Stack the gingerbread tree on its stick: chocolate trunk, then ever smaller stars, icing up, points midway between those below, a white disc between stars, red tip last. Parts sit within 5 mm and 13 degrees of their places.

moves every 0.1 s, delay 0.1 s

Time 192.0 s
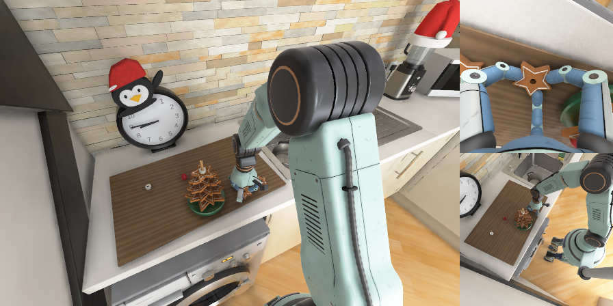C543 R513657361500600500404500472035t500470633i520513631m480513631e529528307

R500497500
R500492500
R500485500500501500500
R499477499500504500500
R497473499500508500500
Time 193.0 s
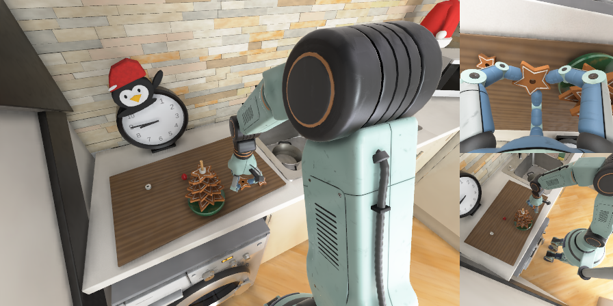C543 R510640360500600500400500498036t500469633i520512632m480512632e531521296

R494478499500518500500
R493477499499519500500
R493477499499518500500
R494477499500518500500
R494478499500518500500
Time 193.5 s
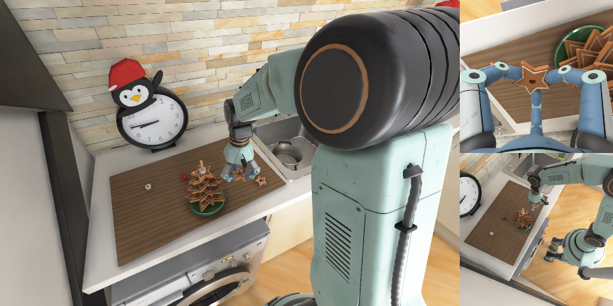C543 R507628360500600500405500532036t500469633i520512632m480512632e532518290

R494477499500518500500
R493478499500518500500
R493479499499518500500
R492480499499519500500
R491481499500518500500
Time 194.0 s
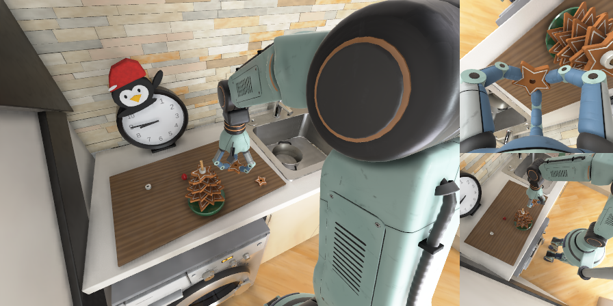C543 R503614359500600500424500565036t500469633i520512632m479512632e533516285

R490483498500518500500
R489485498500518500500
R487486498500518500500
R487487498500518500500
R486488498500518500500
